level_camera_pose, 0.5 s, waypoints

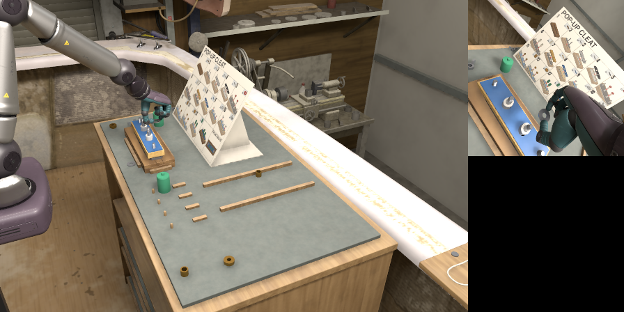R -249 661 1296, 0 100 -1, 69 0 72, 11, tips 18 28 107, 18 64 108, 7 45 64, -10 42 57, -22 41 52. Base. Camera 792, 0 52 85, 100 0 0
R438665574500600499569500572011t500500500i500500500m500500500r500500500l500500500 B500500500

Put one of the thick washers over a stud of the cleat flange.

R420667600500600500558500581000t500503498i500495498m500499501
